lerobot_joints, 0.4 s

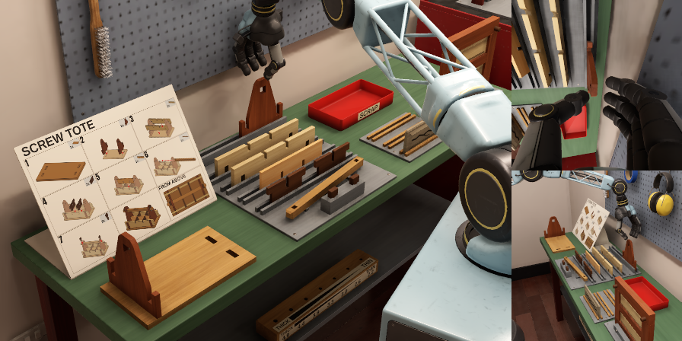R joints 35 69 -5 39 1 60 -21, 846 -600 192, 13 -17 -98, 95 -25 17, 26, tips 0 -25 176, 30 24 178, 0 23 178, -30 24 178. Torso joints 601. Camera -74 1000 1043, 43 -73 -54, -86 -50 0
{"j1.pos": 34.7, "j2.pos": 68.5, "j3.pos": -5.0, "j4.pos": 39.4, "j5.pos": 1.1, "j6.pos": 60.2, "j7.pos": -21.1, "grip.pos": 17, "thumb_x.pos": 0.0, "thumb_y.pos": -25.5, "thumb_z.pos": 175.7, "index_x.pos": 30.3, "index_y.pos": 23.5, "index_z.pos": 177.8, "middle_x.pos": 0.0, "middle_y.pos": 23.4, "middle_z.pos": 178.0, "ring_x.pos": -30.3, "ring_y.pos": 23.7, "ring_z.pos": 178.0, "t1.pos": 601.5}

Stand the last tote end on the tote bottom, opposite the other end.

{"j1.pos": 34.5, "j2.pos": 73.2, "j3.pos": -5.2, "j4.pos": 36.2, "j5.pos": 0.8, "j6.pos": 60.4, "j7.pos": -20.6, "grip.pos": 17, "thumb_x.pos": 0.0, "thumb_y.pos": -25.3, "thumb_z.pos": 175.8, "index_x.pos": 30.3, "index_y.pos": 24.3, "index_z.pos": 177.7, "middle_x.pos": 0.0, "middle_y.pos": 24.1, "middle_z.pos": 177.9, "ring_x.pos": -30.3, "ring_y.pos": 23.8, "ring_z.pos": 178.0, "t1.pos": 601.5}
